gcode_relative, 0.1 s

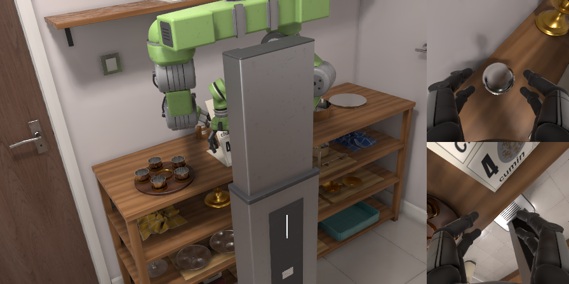R 291 -67 120, 0 0 -100, -71 -70 0, 66, tips 18 -41 147, 18 41 146, -18 41 147, -18 -41 147. L 660 -140 94, 39 -51 -77, -79 -61 0, 88, tips 18 52 147, 18 -52 147, -18 -52 147, -18 52 147. Base. Camera -981 657 883, 79 -42 -45, -51 -86 -9

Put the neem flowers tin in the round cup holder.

T1 G91 G1 X0.0 Y0.0 Z0.0 A0.0 B0.0 C0.0 S65.4
T2 G91 G1 X1.6 Y-2.4 Z-8.0 A0.0 B0.0 C0.0 S88.4
